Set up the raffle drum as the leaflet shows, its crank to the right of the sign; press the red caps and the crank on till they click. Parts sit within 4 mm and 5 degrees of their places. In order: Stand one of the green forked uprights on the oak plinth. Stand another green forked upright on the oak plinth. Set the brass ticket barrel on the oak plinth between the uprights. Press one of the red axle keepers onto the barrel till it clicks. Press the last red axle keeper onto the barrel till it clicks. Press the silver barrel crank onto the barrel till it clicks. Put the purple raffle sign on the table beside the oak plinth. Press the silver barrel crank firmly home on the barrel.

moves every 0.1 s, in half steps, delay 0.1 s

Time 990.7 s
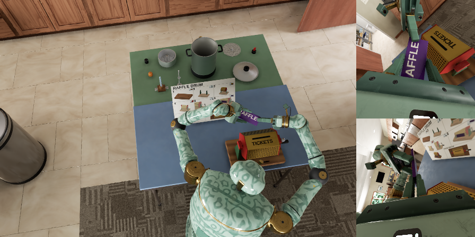C562 R594858440406522525533575557007e660861357 L583859444584554503460566436076e481877443

hold
R499490488504498499500 L492494499
R497478470512494496500 L476484498
R498466447521488495500 L458472496
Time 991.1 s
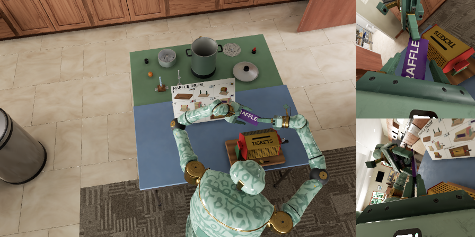C562 R594856438406523524533573560007e662860356 L581857444584554503460566436076e480876442

R501460430531482495500 L446462495
R507474418538476491500 L438464501494494499500
R516500407543472491500 L433476510486484495500
R524532405544470490500 L434492519478474491500
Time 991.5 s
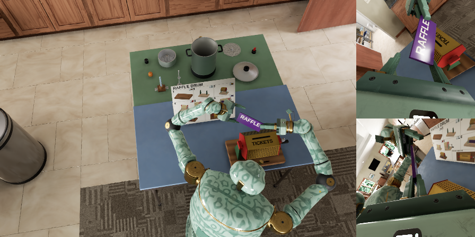C562 R596852418404523515524548584007e669861347 L566851445585552506467562429076e470874439

R533560411546470488500 L444506522473468487500
R540582416544472490500 L451514524472466486500
R541594420543472491500 L453518524470464487500
R539600429540474490500e523546441 L453518524470464487500
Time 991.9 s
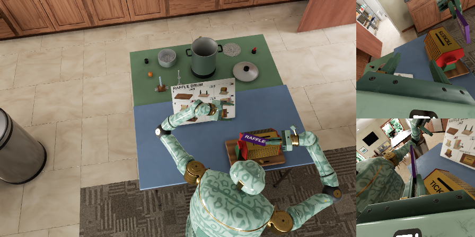C562 R603867403404526506511520597007e677872334 L557853450587546516489550414076e456876430

R542606439537476490500e517540445 L452518526470464487500
R540610450531480492500e511540454 L452518526472466486500
R540612463525482494500e505540464 L457516522473468487500e420400402
R537610470522484493500 L460514520474470489500e439388404
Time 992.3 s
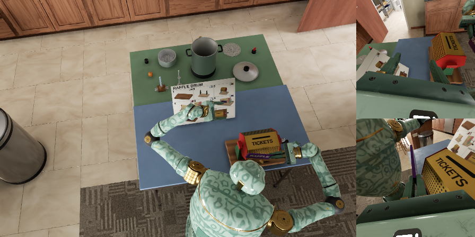C562 R613893392405532498496494600007e680881324 L546858456585543530519527406076e440865414

R537604475521488495500 L460512520477470489500
R533596481516490495500 L461512521480472490500
R528586484515490497500 L464512519483476490500
R521572495512492496500 L469512515484480492500
